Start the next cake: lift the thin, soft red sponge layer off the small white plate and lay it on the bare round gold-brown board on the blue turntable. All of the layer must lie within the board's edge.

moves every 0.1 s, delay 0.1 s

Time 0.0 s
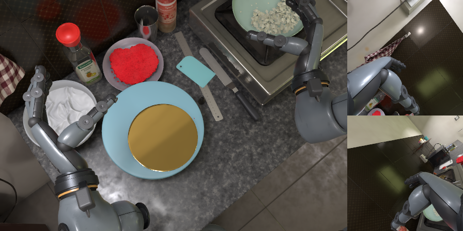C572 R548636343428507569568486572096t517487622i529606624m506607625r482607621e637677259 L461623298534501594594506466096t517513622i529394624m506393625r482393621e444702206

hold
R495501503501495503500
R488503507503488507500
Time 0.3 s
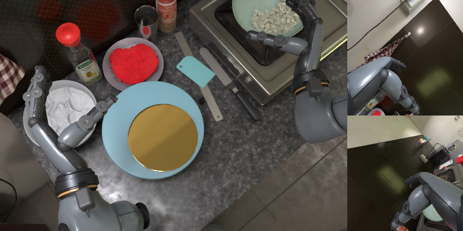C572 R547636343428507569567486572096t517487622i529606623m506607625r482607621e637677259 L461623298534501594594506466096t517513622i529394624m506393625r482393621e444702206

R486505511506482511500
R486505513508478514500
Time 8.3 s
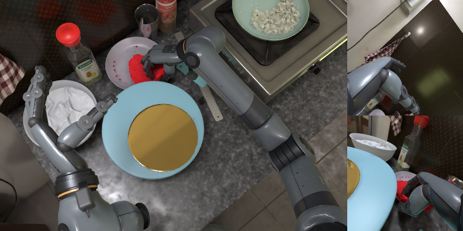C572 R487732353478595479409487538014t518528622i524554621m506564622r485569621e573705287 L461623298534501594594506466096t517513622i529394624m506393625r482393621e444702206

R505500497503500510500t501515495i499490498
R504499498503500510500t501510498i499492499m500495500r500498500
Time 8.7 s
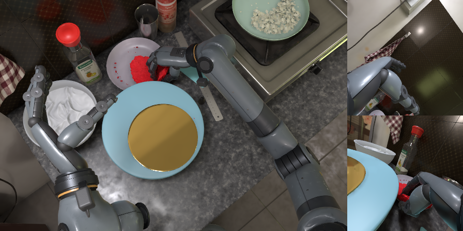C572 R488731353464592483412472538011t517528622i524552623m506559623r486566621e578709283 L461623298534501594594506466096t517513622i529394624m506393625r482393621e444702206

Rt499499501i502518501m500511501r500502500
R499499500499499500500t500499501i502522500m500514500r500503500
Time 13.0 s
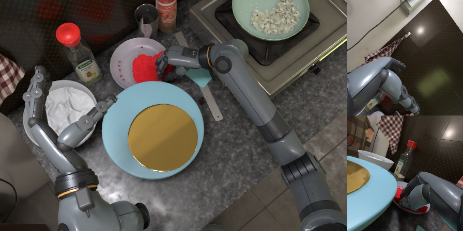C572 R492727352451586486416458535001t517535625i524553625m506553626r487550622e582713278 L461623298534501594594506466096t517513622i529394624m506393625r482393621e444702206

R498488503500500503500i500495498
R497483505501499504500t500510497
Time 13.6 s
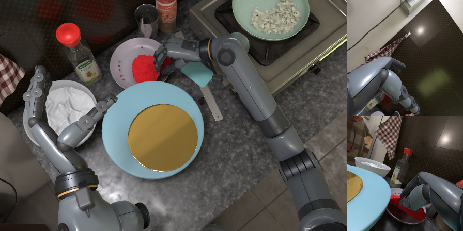C572 R490719355445582486419451534000t516535625i524552625m506552627r487548621e580711281 L461623298534501594594506466096t517513622i529394624m506393625r482393621e444702206

R492466510502499511500
R494462508502499510500
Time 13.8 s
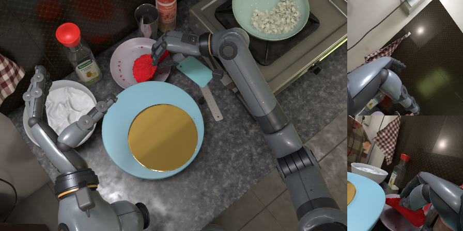C572 R488712357439578487423445532000t516535625i524552625m506552627r487548621e578710282 L461623298534501594594506466096t517513622i529394624m506393625r482393621e444702206

R497459504502499509500
R499458501501499508500t501509498
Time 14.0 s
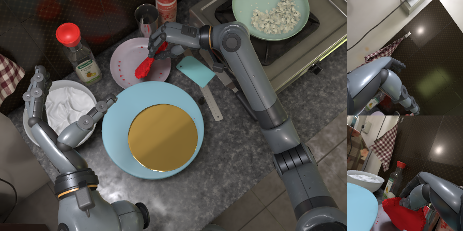C572 R487704359433573488427439531000t516535625i524552625m506552627r487548621e576708284 L461623298534501594594506466096t517513622i529394624m506393625r482393621e444702206

R500459500501499506500
R501464500501499504500
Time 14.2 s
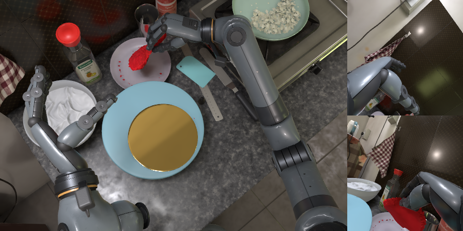C572 R486695359429569488431434529000t517536625i524552625m506552627r487548621e575707285 L461623298534501594594506466096t517513622i529394624m506393625r482393621e444702206

R501471500
R500482499500500502500
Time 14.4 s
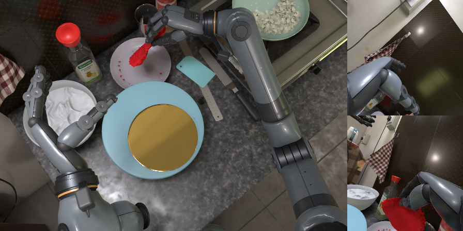C572 R486687359427567488432432528000t517535625i524552625m506552626r487548621e574705287 L461623298534501594594506466096t517513622i529394624m506393625r482393621e444702206

R500492500
R500499500
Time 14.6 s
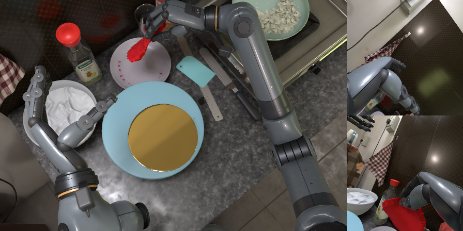C572 R486682359426566488433431528000t517536625i524552625m506552626r487548621e574704288 L461623298534501594594506466096t517513622i529394624m506393625r482393621e444702206

hold
hold
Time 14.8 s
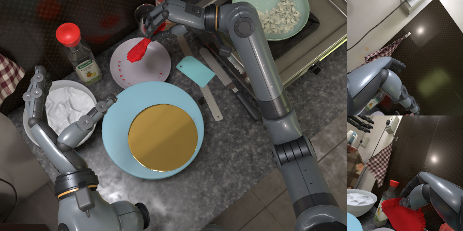C572 R486682359426566488434431528000t517536625i524552625m506552626r487548621e574704288 L461623298534501594594506466096t517513622i529394624m506393625r482393621e444702206

hold
hold
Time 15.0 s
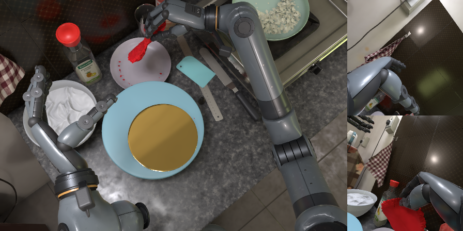C572 R486682359426566488434431528000t517536625i524552625m506552626r487548621e574704288 L461623298534501594594506466096t517513622i529394624m506393625r482393621e444702206

hold
hold
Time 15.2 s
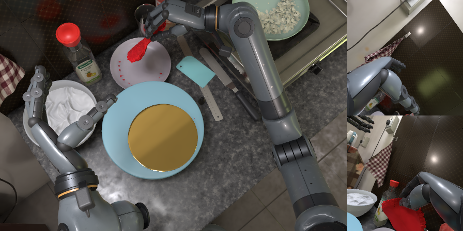C572 R486682359426566488434431528000t517536625i524552625m506552626r487548621e574704288 L461623298534501594594506466096t517513622i529394624m506393625r482393621e444702206

hold
hold
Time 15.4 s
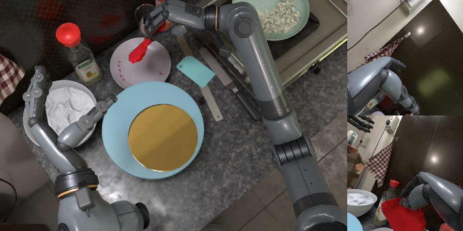C572 R486682359426566488434431528000t517536625i524552625m506552626r487548621e574704288 L461623298534501594594506466096t517513622i529394624m506393625r482393621e444702206

hold
hold
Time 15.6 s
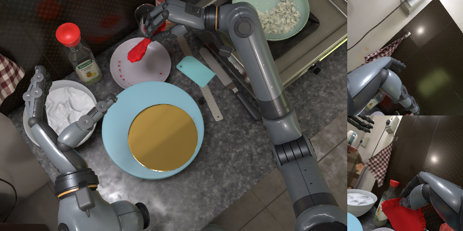C572 R486682359426566488434431528000t517536625i524552625m506552626r487548621e574704288 L461623298534501594594506466096t517513622i529394624m506393625r482393621e444702206

hold
hold
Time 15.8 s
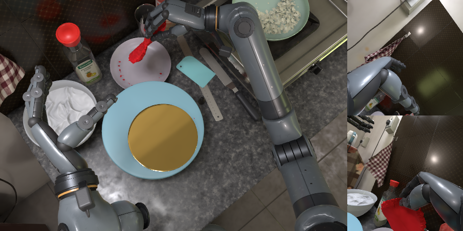C572 R486682359426566488434431528000t517536625i524552625m506552626r487547621e574704288 L461623298534501594594506466096t517513622i529394624m506393625r482393621e444702206

hold
R500498489500498500500
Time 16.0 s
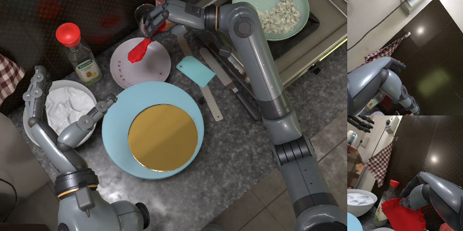C572 R486682359426566488434431528000t517536625i524552625m506552626r487547621e574704288 L461623298534501594594506466096t517513622i529394624m506393625r482393621e444702206

R501498478500497500500
R501498468500496500500
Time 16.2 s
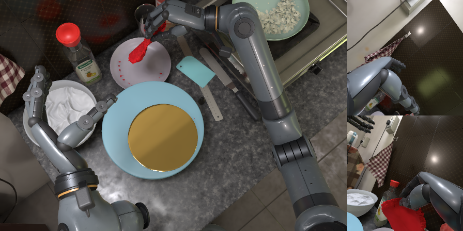C572 R486682358426566487433431528000t517536625i524552625m506552626r487547621e575704288 L461623298534501594594506466096t517513622i529394624m506393625r482393621e444702206

R501498461500495500500
R501499457500494500500
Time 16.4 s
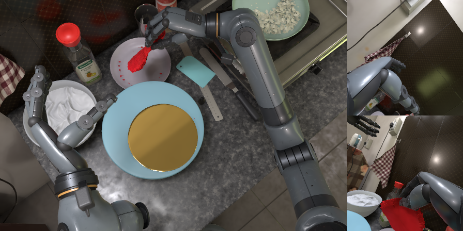C572 R487682351427566485433431526000t517536625i524552625m506552626r487547621e577707285 L461623298534501594594506466096t517513622i529394624m506393625r482393621e444702206

R502500456500493500500
R501500455500493500500
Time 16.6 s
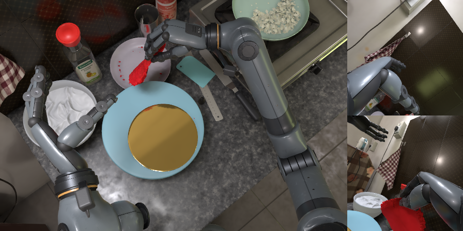C572 R487681342427566482431431523000t517536625i524552625m506552626r487547621e579710281 L461623298534501594594506466096t517513622i529394624m506393625r482393621e444702206

R501499454500493500500
R501499454499493500500
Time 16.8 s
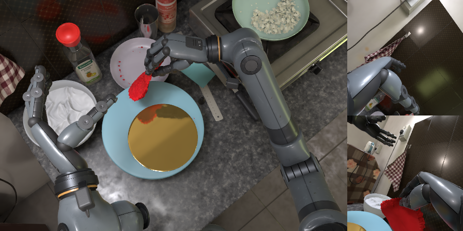C572 R488682332428566479430431520000t517536625i524552625m506552626r487547621e582713277 L461623298534501594594506466096t517513622i529394624m506393625r482393621e444702206

R501500455499493500500
R501500458500494500500
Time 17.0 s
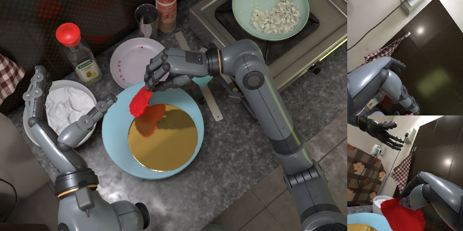C572 R488681322429566475429431517000t517536625i524552625m506552626r487547621e584716273 L461623298534501594594506466096t517513622i529394624m506393625r482393621e444702206

R501500463500495501500
R501499472499495501500
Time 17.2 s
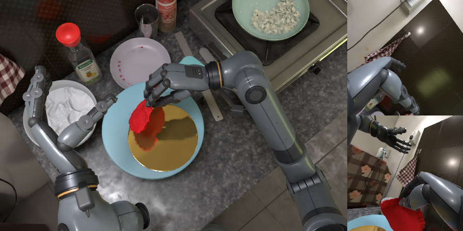C572 R488682313431567473429431513000t517536625i524552625m506552626r487547621e586718270 L461623298534501594594506466096t517513622i529394624m506393625r482393621e444702206

R501499481
R500500490500498500500
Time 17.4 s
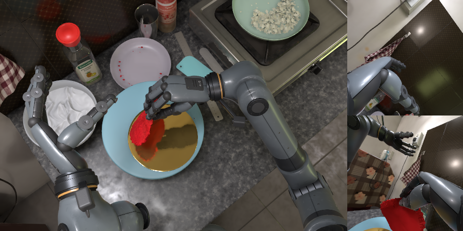C572 R489681306431566470429431511000t517536625i524552625m506552626r487547621e588719267 L461623298534501594594506466096t517513622i529394624m506393625r482393621e444702206

hold
hold
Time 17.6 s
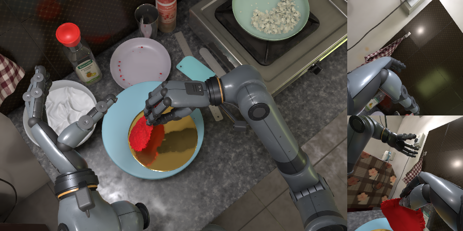C572 R489681304431566469429431511000t517536625i524552625m506552626r487547621e588719266 L461623298534501594594506466096t517513622i529394624m506393625r482393621e444702206

hold
hold
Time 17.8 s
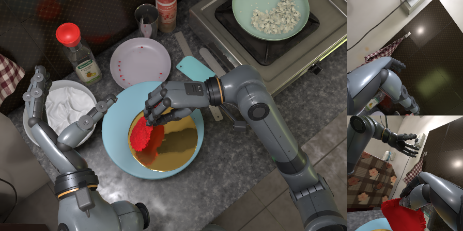C572 R489681303431566469429431510000t517536625i524552625m506552626r487547621e588719266 L461623298534501594594506466096t517513622i529394624m506393625r482393621e444702206

hold
R501509500
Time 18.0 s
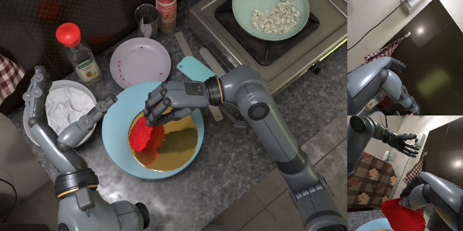C572 R489681304431566469429431510000t517536625i524552625m506552626r487547621e588719266 L461623298534501594594506466096t517513622i529394624m506393625r482393621e444702206

R503518499
R507521498
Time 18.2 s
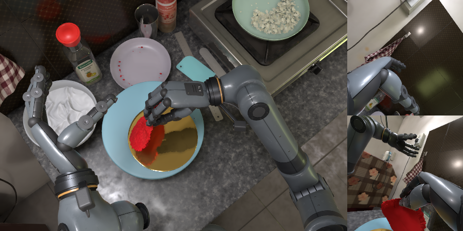C572 R489683304431566469429431510000t517536625i524552625m506552626r487547621e588720265 L461623298534501594594506466096t517513622i529394624m506393625r482393621e444702206

R512519497
R516518496
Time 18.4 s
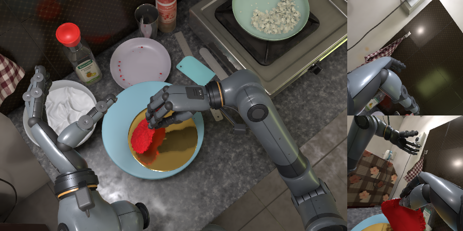C572 R490688303431566469429431510000t517536625i524552625m506552626r487547621e590721262 L461623298534501594594506466096t517513622i529394624m506393625r482393621e444702206

R517518495
R516518495
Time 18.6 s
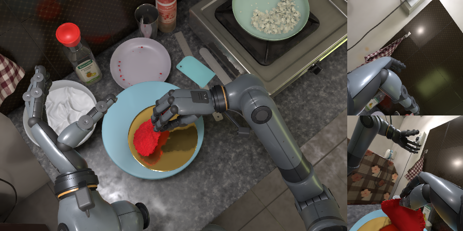C572 R493692302431566469429431510000t517536625i524552625m506552626r487547621e592722258 L461623298534501594594506466096t517513622i529394624m506393625r482393621e444702206

R515519495
R514520496
